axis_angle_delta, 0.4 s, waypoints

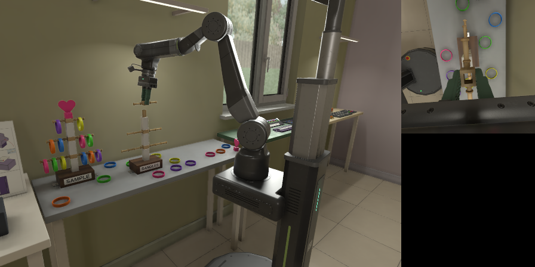R 585 147 347, 2 16 -99, 99 -15 0, 23. Base. Camera -394 853 522, 63 -73 -27, -75 -66 3

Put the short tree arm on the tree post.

position: -0.3 1.3 -0.8; rotation: 0.46 -0.23 0.86 0.8; gripper: 0.0
